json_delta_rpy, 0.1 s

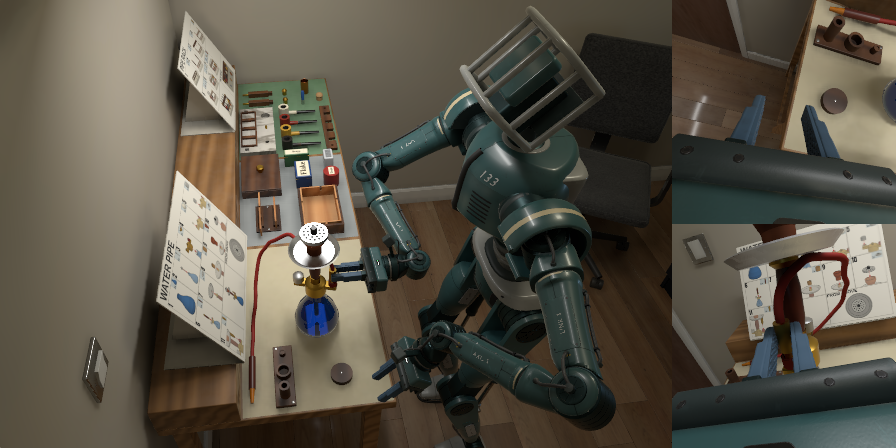R 450 40 215, 100 3 3, 3 -100 1, 17. L 381 312 134, 64 3 -77, 5 -100 0, 44. Base. Camera 563 926 1291, -9 -70 -71, -99 13 0

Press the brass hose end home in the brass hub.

{"right": {"position": {"x": 0.0, "y": 0.0, "z": -2.0}, "grip": 0.00}}
